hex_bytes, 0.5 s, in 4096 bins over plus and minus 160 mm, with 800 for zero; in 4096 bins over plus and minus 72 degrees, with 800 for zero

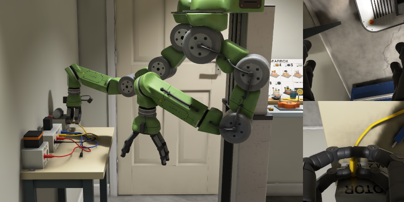R -375 517 1776, -4 100 0, 1 0 -100, 0, tips 18 -5 130, 18 4 130, -18 10 131, -18 -11 131. L -20 473 1235, -4 100 9, 95 7 -32, 126, tips 18 74 147, 18 -74 147, -18 -74 147, -18 74 147. Base. Camera 550, 0 22 98, 100 -1 0

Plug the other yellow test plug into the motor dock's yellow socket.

7DA7F97F17F980F806FFF8008008008008008008008008008008008008018047FF800800800000800800800800800800800800800800800800800800800
